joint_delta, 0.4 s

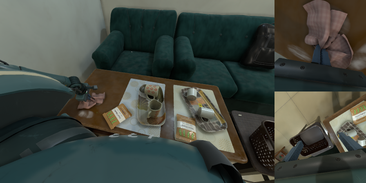R joints 111 73 -97 99 -82 102 -153, 424 -402 844, 0 0 -100, 0 100 0, 110. L joints 76 93 -123 98 -118 34 -37, 300 568 520, 22 17 -96, -84 -46 -28, 3. Torso joints 174. Base. Head 32 49. Camera 96 40 1099, 56 35 -75, 52 -85 0

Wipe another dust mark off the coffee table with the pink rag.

R500499500500500500501500 L443606497567525487423497 B500500500
